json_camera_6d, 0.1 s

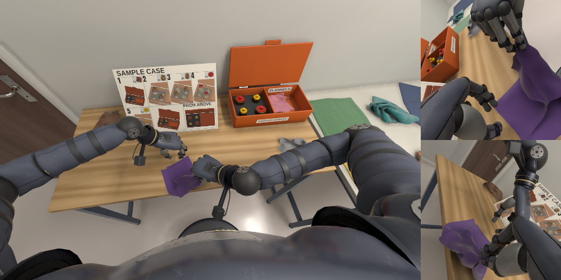R -40 131 596, -19 37 91, -84 -55 5, 0, tips 14 38 125, 25 46 124, 6 47 126, -10 43 56, -22 42 50. L -144 64 664, -5 54 84, -97 17 -16, 24, tips 15 -27 124, 24 -66 125, 7 -66 125, -10 -40 66, -21 -39 60. Base. Head -8 58. Camera 1526, 0 -53 -85
{"right": {"position": [-0.040, 0.131, 0.596], "rotation": [-0.517, 0.748, -0.417, -0.835, -0.548, 0.052], "gripper": 0.000, "thumb": [0.014, 0.038, 0.125], "index": [0.025, 0.046, 0.124], "middle": [0.006, 0.047, 0.126], "ring": [-0.010, 0.043, 0.056], "little": [-0.022, 0.042, 0.050]}, "left": {"position": [-0.144, 0.064, 0.664], "rotation": [0.229, 0.828, -0.512, -0.972, 0.167, -0.164], "gripper": 0.024, "thumb": [0.015, -0.027, 0.124], "index": [0.024, -0.066, 0.125], "middle": [0.007, -0.066, 0.125], "ring": [-0.010, -0.040, 0.066], "little": [-0.021, -0.039, 0.060]}, "base": [0.000, 0.000, 0.000], "head": [-0.139, 1.013]}

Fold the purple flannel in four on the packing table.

{"right": {"position": [-0.037, 0.131, 0.596], "rotation": [-0.553, 0.711, -0.434, -0.814, -0.571, 0.103], "gripper": 0.000, "thumb": [0.017, 0.062, 0.115], "index": [0.020, 0.037, 0.121], "middle": [0.005, 0.036, 0.119], "ring": [-0.010, 0.043, 0.056], "little": [-0.021, 0.041, 0.051]}, "left": {"position": [-0.126, 0.061, 0.676], "rotation": [0.149, 0.842, -0.518, -0.986, 0.091, -0.137], "gripper": 0.024, "thumb": [0.015, -0.027, 0.124], "index": [0.024, -0.066, 0.125], "middle": [0.007, -0.066, 0.125], "ring": [-0.010, -0.040, 0.066], "little": [-0.021, -0.039, 0.060]}, "base": [0.000, 0.000, 0.000], "head": [-0.139, 1.012]}
